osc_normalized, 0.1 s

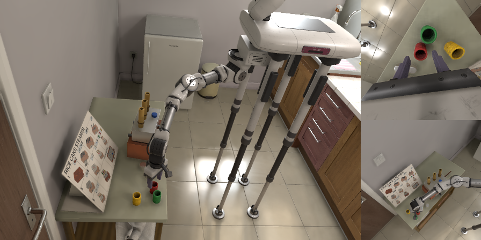R 664 530 78, 1 0 -100, 63 78 0, 56. Base. Camera 715 1347 1113, -12 -77 -62, -99 6 12

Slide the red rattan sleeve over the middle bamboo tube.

[0.003, -0.003, -0.031, 0.000, 0.000, 0.000, -0.01, 0.000, 0.000, 0.000]
